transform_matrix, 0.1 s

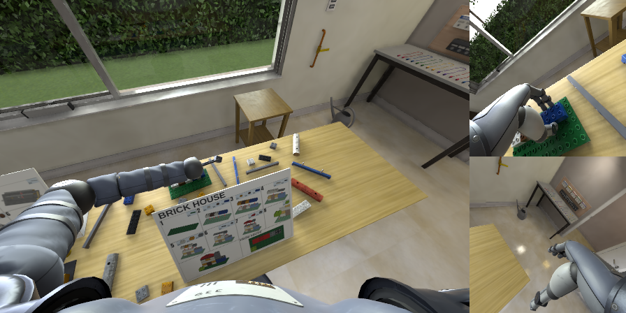R 477 -698 487, 0 0 -100, 69 -72 0, 96, tips 15 -12 123, 21 106 124, 4 106 125, -13 107 122, -28 104 102. L 551 179 31, 2 0 -100, -90 -44 -2, 31, tips 15 -22 124, 26 -67 125, 5 -68 124, -10 -43 56, -22 -41 51. Base. Head 0 52. Camera 126 0 697, 62 0 -78, 0 -100 0
right matrix: 0.721 0.693 -0.001 0.477 0.693 -0.721 -0.004 -0.698 -0.004 0.003 -1.000 0.487; gripper: 0.096; thumb: 0.015 -0.012 0.123; index: 0.021 0.106 0.124; middle: 0.004 0.106 0.125; ring: -0.013 0.107 0.122; little: -0.028 0.104 0.102
left matrix: 0.437 -0.899 0.021 0.551 -0.900 -0.437 0.004 0.179 0.006 -0.021 -1.000 0.031; gripper: 0.031; thumb: 0.015 -0.022 0.124; index: 0.026 -0.067 0.125; middle: 0.005 -0.068 0.124; ring: -0.010 -0.043 0.056; little: -0.022 -0.041 0.051
base: 0.000 0.000 0.000
head: 0.001 0.900

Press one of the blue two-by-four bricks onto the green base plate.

right matrix: 0.721 0.693 0.000 0.477 0.693 -0.721 -0.004 -0.698 -0.003 0.003 -1.000 0.486
left matrix: 0.429 -0.903 0.013 0.542 -0.903 -0.429 0.004 0.179 0.002 -0.013 -1.000 0.046; gripper: 0.047; thumb: 0.015 -0.011 0.124; index: 0.025 -0.079 0.125; middle: 0.005 -0.080 0.125; ring: -0.010 -0.041 0.060; little: -0.022 -0.040 0.053
base: 0.000 0.000 0.001
